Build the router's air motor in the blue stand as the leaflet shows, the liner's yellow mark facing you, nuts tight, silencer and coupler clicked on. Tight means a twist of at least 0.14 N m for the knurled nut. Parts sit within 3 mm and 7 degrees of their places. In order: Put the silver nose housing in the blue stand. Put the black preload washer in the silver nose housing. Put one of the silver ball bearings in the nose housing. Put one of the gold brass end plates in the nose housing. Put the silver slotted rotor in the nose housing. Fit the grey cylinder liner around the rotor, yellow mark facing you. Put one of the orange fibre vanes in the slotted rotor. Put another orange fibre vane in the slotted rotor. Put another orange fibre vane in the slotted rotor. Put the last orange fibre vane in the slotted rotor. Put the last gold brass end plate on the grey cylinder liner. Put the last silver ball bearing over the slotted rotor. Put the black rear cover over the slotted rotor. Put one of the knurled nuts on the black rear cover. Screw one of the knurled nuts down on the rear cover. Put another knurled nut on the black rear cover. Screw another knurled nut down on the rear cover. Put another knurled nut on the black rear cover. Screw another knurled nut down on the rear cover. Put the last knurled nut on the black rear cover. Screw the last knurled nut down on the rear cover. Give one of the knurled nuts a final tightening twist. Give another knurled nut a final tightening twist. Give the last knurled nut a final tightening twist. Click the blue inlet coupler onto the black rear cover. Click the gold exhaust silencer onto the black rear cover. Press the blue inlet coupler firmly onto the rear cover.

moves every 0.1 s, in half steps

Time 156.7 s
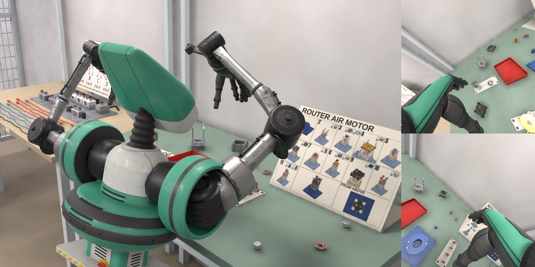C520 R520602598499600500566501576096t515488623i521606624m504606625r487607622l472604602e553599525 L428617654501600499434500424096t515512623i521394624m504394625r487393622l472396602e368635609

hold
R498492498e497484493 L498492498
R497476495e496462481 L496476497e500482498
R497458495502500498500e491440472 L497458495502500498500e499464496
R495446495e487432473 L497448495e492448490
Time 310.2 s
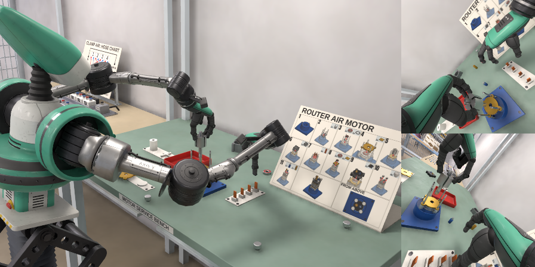C520 R540652596490594532473466590080t515488623i521560625m504606625r487607622l472603603e491630508 L499637606491599511425500434033t515476624i523428625m506428625r490457556l478459551e412593631

L500538502
L498520500
hold
hold
hold
hold
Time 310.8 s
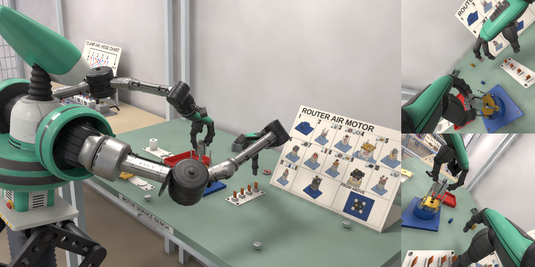C520 R540652596490594533473466590080t515488623i521560625m504606625r487607622l472603603e491630508 L499643606491599511425500434033t515476624i523428625m506428625r490457556l478459551e413596632

hold
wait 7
L498500498500502498500
L499506496503504496500
L500508498
L500504500
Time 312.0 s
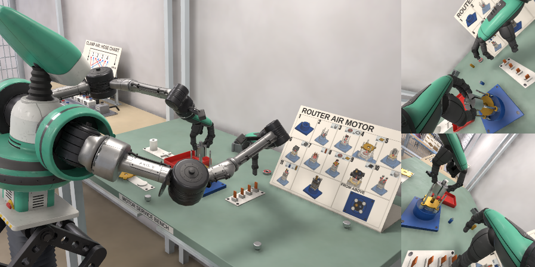C520 R540652596490594533473466590080t515488623i521560625m504606625r487607622l472603603e491630508 L499644605493599512423502436033t515476624i523428625m506428625r490457556l478459551e412596633

L498502500
L498504500
hold
hold
hold
L498502500
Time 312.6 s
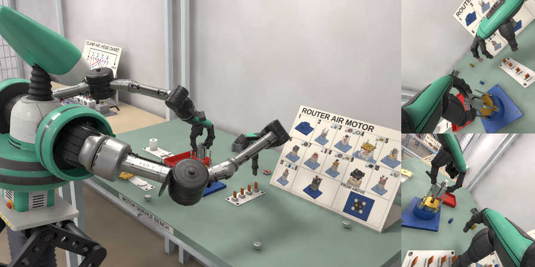C520 R540652596490594533473466590080t515488623i521560625m504606625r487607622l472603603e491630508 L499645606493599512423502436033t515476624i523428625m506428625r490457556l478459551e412597633

L498506500
L500504500
hold
hold
hold
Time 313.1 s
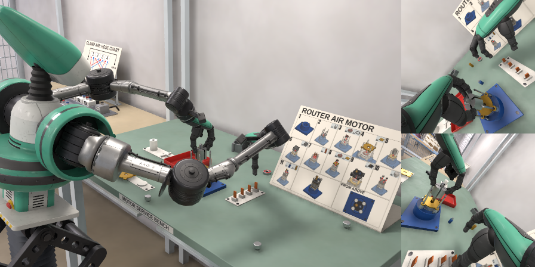C520 R540652596490594533473466590080t515488623i521560625m504606625r487607622l472603603e491630508 L499647606493599512424502436033t515476624i523428625m506428625r490457556l478459551e413597633

L498508500
L498522500
L498528500e501532504
L500526500
L500524500
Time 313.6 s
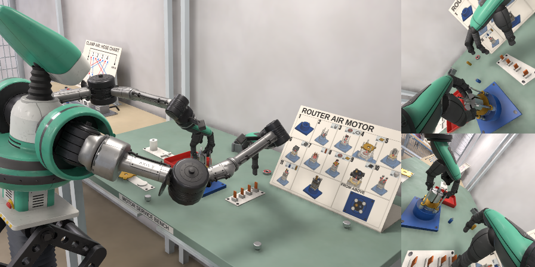C520 R540652596490594533473466590080t515488623i521560625m504606625r487607622l472603603e491630508 L499653606493599512423502436033t515476624i523428625m506428625r490457556l478459551e413603633

L498520500
hold
L500500500
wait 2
Lt500488497i500506499m500506498
Lt500496499i500502499m500502499
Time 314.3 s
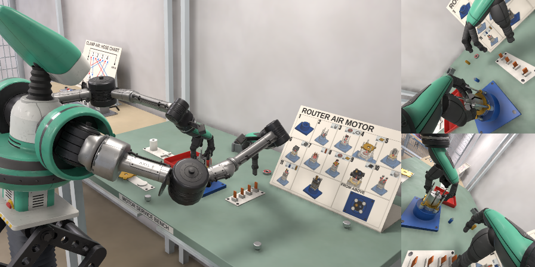C520 R540652596490594533473466590080t515488623i521560625m504606625r487607622l472603603e491630508 L499656606493599512423502436033t515476624i524428625m506428625r490457556l478459551e413604633

Lt500501500i500499500m500499500
L498494500t500501500i500498500m500499500
Lt500501500i500498500m500498500
Lt500502500i500498500m500498500
Lt500507500i500495500m500495500r500501501l500501501
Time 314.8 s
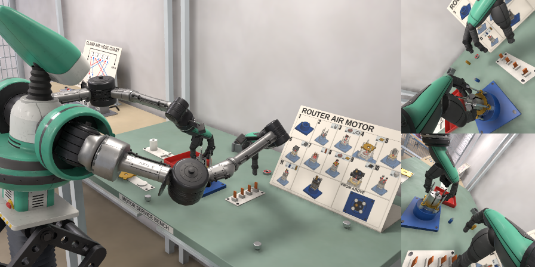C520 R540651596490594533473466590080t515488623i521560625m504606625r487607622l472603603e491630508 L499655605493599512423502436038t514478624i524426625m506425625r490457556l478459551e413604633

L500496500t500508500i500494500m500494500r500501502l501502503
L500484500r500502506l501502505
L498468500r500501504l500501503
L498454500r500503504l500500502
L498446500r500502503l500500502
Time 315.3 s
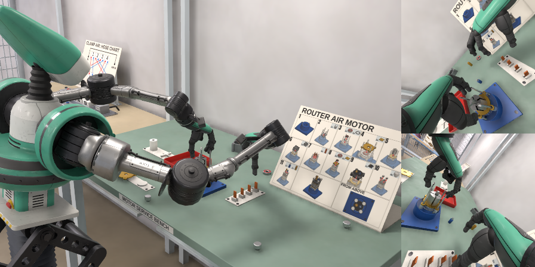C520 R540651596490594533473466590080t515488623i521560625m504606625r487607622l472603603e491630508 L499649605493599512423502436052t514486624i524420625m506419625r490459561l478461555e413601633

L500448500r500501503
L500456498r500500502
L498476498r500500502l500500502
L498492500r500500502
Lr500499501
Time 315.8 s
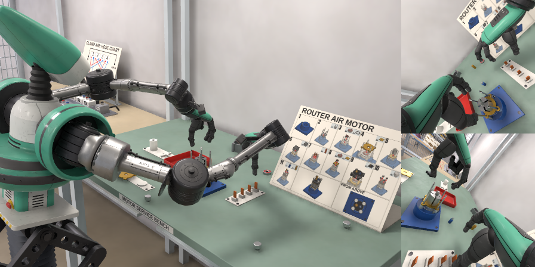C520 R540651596490594533473466590080t515488623i521560625m504606625r487607622l472603603e491630508 L499640605493599512423502436052t514486624i524420625m506419625r490461565l478461559e413598633

Lr500499501l501500501
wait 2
L500482500
L498468500e499478496
L496462497e497472495
L498466498e497472493
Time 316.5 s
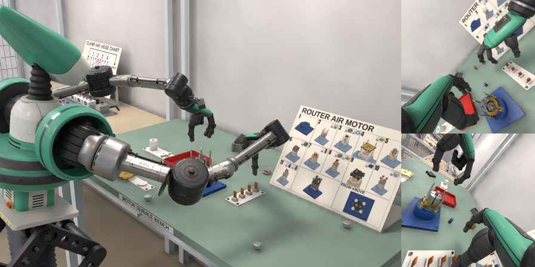C520 R540651596490594533473466590080t515488623i521560625m504606625r487607622l472603603e491630508 L499635605493599512423502436052t514486624i524420625m506419625r490460566l479461559e412594632

L498478500
hold
hold
L500500500
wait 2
B500499497
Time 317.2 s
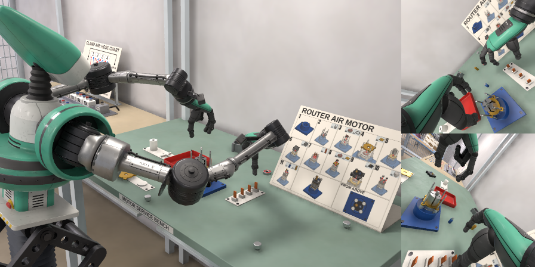C520 R540651596490594533473466590080t515488623i521560625m504606625r487607622l472603603e491630508 L499632605493599512424502436052t514486624i524420625m506419625r490460566l479461559e412592632

B503498488
B506496475
B508493461
B510490450
B512488441
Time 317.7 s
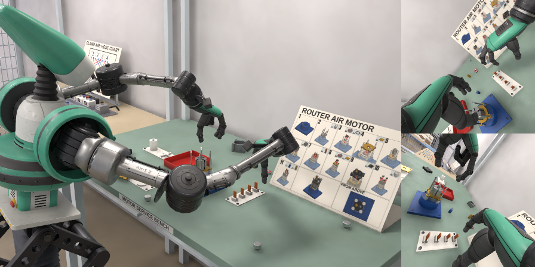C520 R548651577494594533484466593080t515488623i521560625m504606625r487607622l472603603e490630495 L509632591494599513417502445052t514486624i524420625m506419625r490460566l479461559e426592627

B514487433
B515486428
B515486426
B515486426
B515486429
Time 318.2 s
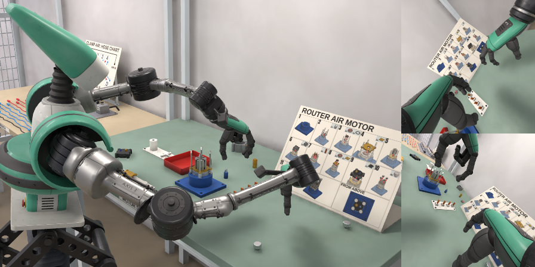C520 R560652529503594534509466594080t515488623i521560625m504606625r487607622l472603603e482630465 L526632553498599514405502469052t514486624i524420625m506419625r490460566l479461559e455592610

B514487434
B512489442
B510491453
B507493465
B505496477
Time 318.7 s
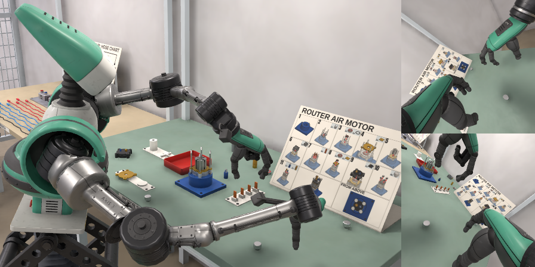C520 R561652491510594533528466590080t515488623i521560625m504606625r487607622l472603603e471630445 L532632522500599514401502489052t514486624i524420625m506419625r490460566l479461559e474592592

B502498490
hold
hold
hold
hold
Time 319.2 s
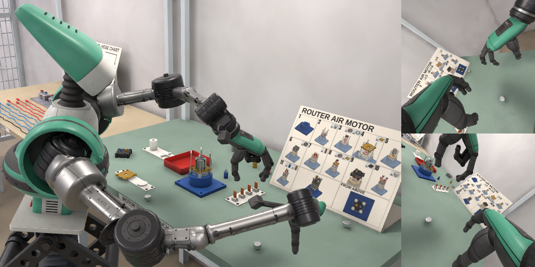C520 R560651488511594532529466589080t515488623i521560625m504606625r487607622l472603603e470630443 L531632519501599514400502490052t514486624i524420625m506419625r490460566l479461559e475592590

hold
L502494523500498500500t501506500i500495500m500495500
L501490549500494500500t501510500i500490500m500490500
L503494578500490500500
L505502599500488500500
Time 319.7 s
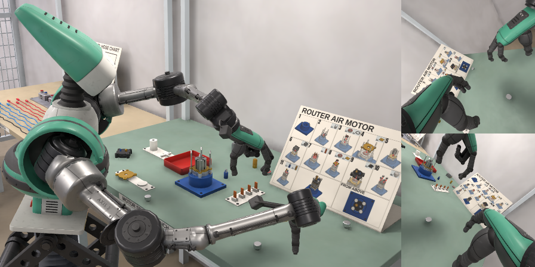C520 R560651488511594532529466589080t515488623i521560625m504606625r487607622l472603603e470630443 L532631529501599514401503486068t515494624i524411625m506411625r490460566l479461559e476592599

L507508613500486500500e494500593
L507512622500482502500e488500591
L507514624502478502500
L507516624502476502500
L507516624500476502500
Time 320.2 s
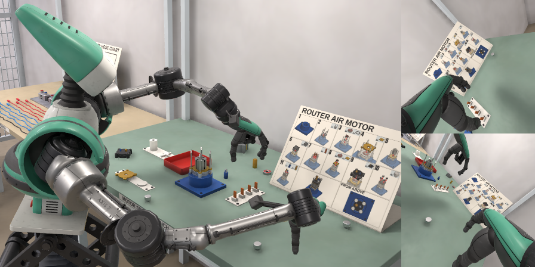C520 R560651488511594532529466589080t515488623i521560625m504606625r487607622l472603603e470630443 L534634561498599514405502469072t515496624i524410625m506410625r490460566l479461559e472594624

L507516624500474500500e469510576
L507518624502474500500e466508569
L507518624502474502500e465510563
L507520624500472502500e467512555
L507520624500472500500e463508552
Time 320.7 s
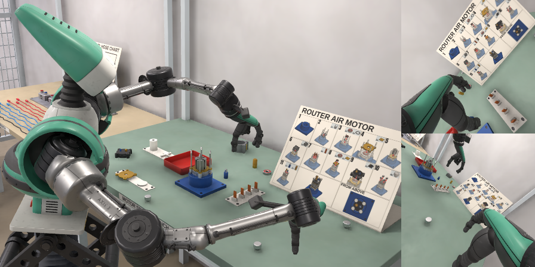C520 R560652488510594532529466589080t515488623i521560625m504606625r487607622l472603603e470630443 L536640595494599512416501446072t515496624i524410625m506410625r490460566l479461559e463597642

L507520624502472500500
L507520624502472500500
L505522623500472500500
L507522624500472500500
L507522622500472500500e475506524
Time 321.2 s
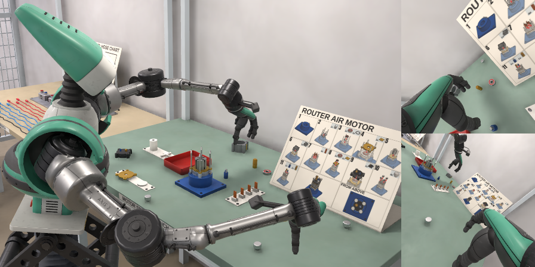C520 R560651488511594532529466589080t515488623i521560625m504606625r487607622l472603603e470630443 L538646629490599510433501426072t515496624i524410625m506410625r490460566l479461559e454601654

L505522621500474500500
L505522623500476500500
L505526623500476500500
L507526622500478500500
L505528619502480500500e502508500
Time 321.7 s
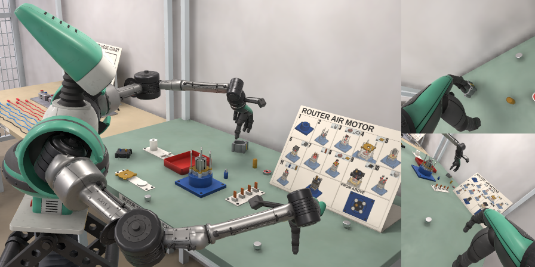C520 R560651488511594532529466589080t515488623i521560625m504606625r487607622l472603603e470630443 L540652663487599506452499412072t515496624i524410625m506410625r490460566l479461559e450605657

L505528611502482498500e505506497
L505526601500486498500e509510494
L504526586500490498500e516512491
L504528566502492498500
L505528538
